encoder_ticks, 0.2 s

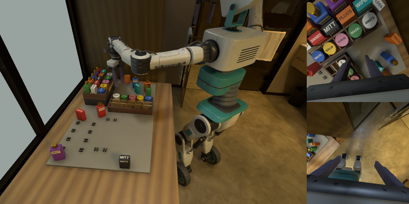R joints 152 20 -113 86 -34 99 -122, 363 -87 442, 0 0 -100, 0 -100 0, 128. L joints 70 84 -70 90 89 -92 34, 390 535 108, -4 -2 -100, 49 -87 0, 54. Torso joints 354. Base. Camera -470 880 664, 64 -47 -61, -55 -83 6
3778,2275,760,3023,1664,3173,657,128,2846,3007,1249,3070,3064,1000,2438,54,354,0,0,2048

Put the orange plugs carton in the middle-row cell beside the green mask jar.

3778,2275,760,3023,1664,3173,657,128,2848,2973,1263,3124,3022,1043,2340,54,354,0,0,2048
